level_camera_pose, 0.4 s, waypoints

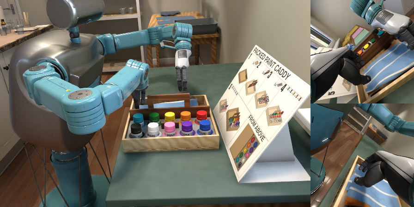R -100 459 975, -10 99 11, 15 -10 98, 28, tips 15 26 124, 21 68 125, 4 70 125. L 74 397 995, 0 100 -9, 4 9 100, 40, tips 15 -20 124, 21 -74 126, 4 -75 125. Base. Camera 518, -3 42 90, 100 7 0
R475615494490599511515490598028t500500500i500500500m500500500 L519599499500600491504509600040t500500500i500500500m500500500 B500500500

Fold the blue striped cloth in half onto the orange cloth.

R478602495495599509513492599043t500490500i500510500m500508500
